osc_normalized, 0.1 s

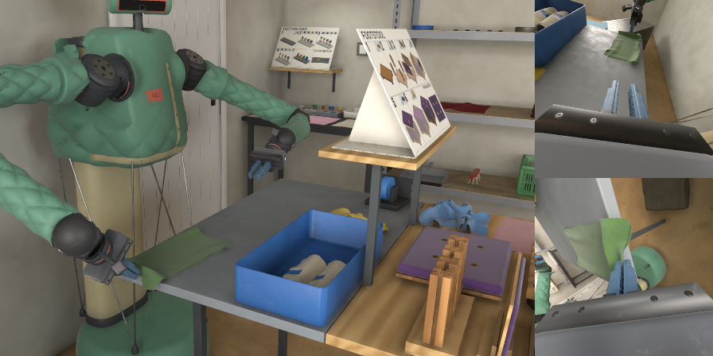R 519 -588 815, 6 70 -71, -6 -70 -71, 3. L 543 -38 924, -1 -93 -38, -100 1 0, 18. Base. Camera 1311 -1423 1385, -44 85 -28, 88 47 2

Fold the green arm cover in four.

[0.002, 0.000, 0.006, 0.000, 0.000, 0.000, 0.94, 0.000, 0.000, 0.000, 0.000, 0.000, 0.000, 0.67, 0.000, 0.000, 0.000]
